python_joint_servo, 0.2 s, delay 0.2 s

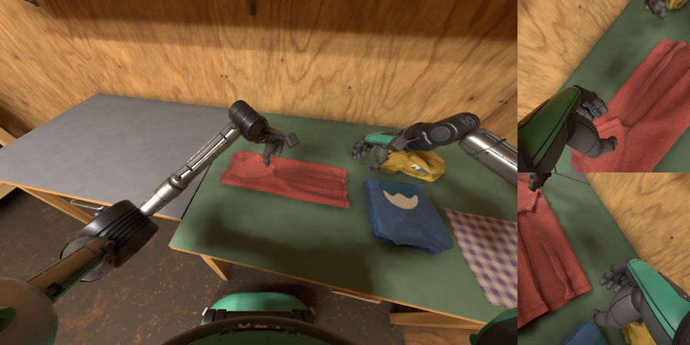R joints 25 68 -19 108 68 -59 5, 514 -333 892, 0 1 -100, 94 33 0, 44, tips 15 17 124, 21 76 126, 4 76 125, -13 76 122, -28 79 109. L joints 51 12 -47 95 30 -80 19, 536 -45 891, 0 0 -100, -84 55 0, 43, tips 15 -18 124, 21 -76 126, 4 -76 125, -13 -77 122, -27 -79 109. Torso joints 245. Base. Head 0 43. Camera 135 0 1293, 64 0 -77, 0 -100 0
right.servo_j([0.443, 1.189, -0.337, 1.878, 1.179, -1.036, 0.088])
right.gripper.move(0.044)
right.move_thumb(0.015, 0.017, 0.124)
right.move_index(0.021, 0.076, 0.126)
right.move_middle(0.004, 0.076, 0.125)
right.move_ring(-0.013, 0.076, 0.122)
right.move_little(-0.028, 0.079, 0.109)
left.servo_j([0.884, 0.209, -0.820, 1.663, 0.519, -1.399, 0.331])
left.gripper.move(0.043)
left.move_thumb(0.015, -0.018, 0.124)
left.move_index(0.021, -0.076, 0.126)
left.move_middle(0.004, -0.076, 0.125)
left.move_ring(-0.013, -0.077, 0.122)
left.move_little(-0.027, -0.079, 0.109)
torso.move(0.245)
base.move(0.000, 0.000, 0.000)
head.move(-0.001, 0.749)

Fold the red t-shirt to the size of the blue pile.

right.servo_j([0.527, 1.116, -0.377, 1.791, 1.221, -1.073, -0.064])
right.move_ring(-0.012, 0.076, 0.122)
left.servo_j([0.921, 0.158, -0.947, 1.680, 0.555, -1.378, 0.342])
left.move_thumb(0.015, -0.017, 0.124)
left.move_index(0.021, -0.076, 0.125)
head.move(-0.003, 0.750)
